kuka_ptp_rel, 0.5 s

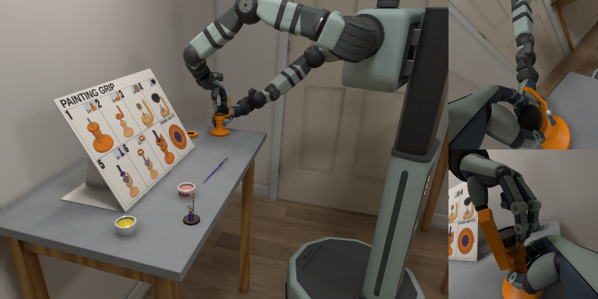R joints 71 -2 54 55 -21 -4 -15, 529 205 841, -26 87 -42, 95 30 3, 24, tips 13 21 104, 18 58 105, 4 57 105, -9 57 101. L joints 111 13 -15 67 -62 -37 -50, 528 206 905, -16 -4 -99, -23 97 -1, 47, tips 13 -8 105, 21 -68 105, 5 -68 105, -8 -36 47. Torso joints 743. Base. Camera -244 1151 1258, 57 -72 -40, -78 -62 0

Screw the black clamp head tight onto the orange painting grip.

R: PTP_REL {A1 -0.08, A2 -0.07, A3 0.02, A4 -0.26, A5 0.01, A6 -0.17, A7 0.06}
R: GRIP(9.1)
L: PTP_REL {A1 15.76, A2 -9.62, A3 1.47, A4 36.92, A5 31.22, A6 44.60, A7 34.14}
L: GRIP(50.4)
L: SET_thumb({thumb_x -0.7, thumb_y -1.5, thumb_z -0.5})
L: SET_ring({ring_x 0.0, ring_y 1.5, ring_z 6.3})
